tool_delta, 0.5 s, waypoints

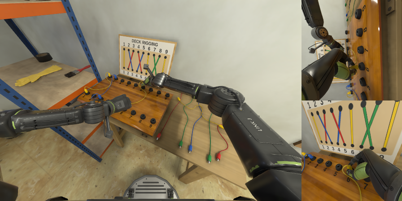R -52 437 591, -67 70 24, 36 3 93, 2, tips 16 34 124, 19 59 126, 7 45 63, -10 43 56, -22 42 51. L -155 434 383, -26 69 68, -92 3 -39, 2, tips 15 -34 124, 18 -59 125, 7 -45 62, -10 -43 56, -22 -42 51. Base. Head 0 46. Camera 527, 0 72 70, 100 0 0

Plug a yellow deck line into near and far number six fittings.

R494500504498500503498t502530487i502470485m500500500r500500500l500500500 L505504505500501500498t507471487i504528486m500500500r500500500l501501500 B500500500
